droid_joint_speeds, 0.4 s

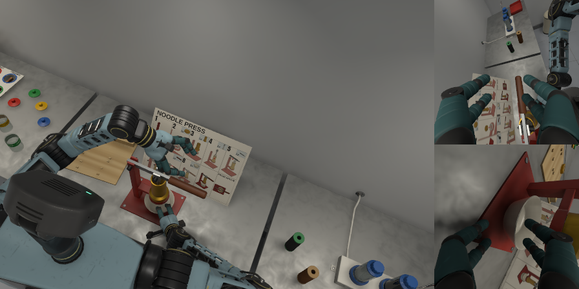R joints 4 63 -62 129 -8 -38 54, 356 -124 48, 60 41 -69, 56 40 72, 56, tips 19 -36 131, 19 36 131, -19 36 131, -19 -35 131. L joints 73 -2 -47 101 71 -88 65, 384 -176 455, 9 -72 -68, -90 24 -37, 52, tips 19 34 131, 19 -34 131, -19 -34 131, -19 35 132. Torso joints 790. Base. Camera -96 -274 1281, 57 1 -82, 21 -97 13

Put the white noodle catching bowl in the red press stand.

[-0.26, 0.95, 0.22, 0.15, -0.34, 0.83, 0.54, 0.46, 0.000, 0.004, 0.000, 0.000, 0.000, 0.000, 0.000, 0.000, 0.000, 0.000, -0.001, 0.002, 0.00, 0.00, 0.00, 0.00, 0.00, 0.00, -0.01, 0.52, 0.000, 0.000, 0.000, 0.000, 0.000, 0.000, 0.000, 0.000, 0.000, 0.000, 0.000, 0.000, 0.000, 0.000, 0.000, 0.000]
